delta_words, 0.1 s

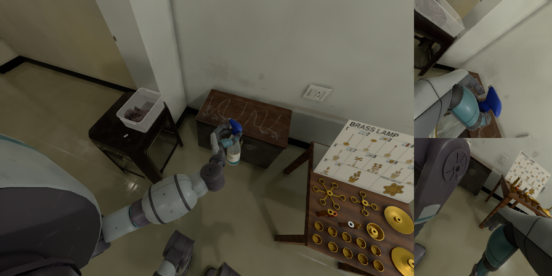R 226 872 -282, 0 100 1, 50 -1 87, 119, tips 21 -14 152, 30 130 154, 6 130 155. L 127 601 410, 80 11 59, 60 -24 -76, 35, tips 21 -31 153, 30 -98 154, 6 -75 155. Base. Head 30 58. Camera 1213, 0 85 53, 100 0 0

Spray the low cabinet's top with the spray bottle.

R right 0t500500500i500500500m500500500 L left 37 up 45 away 21 ccw 8 tipleft 1 close 15t505486497i500508499m501511495 B500500500 E499500
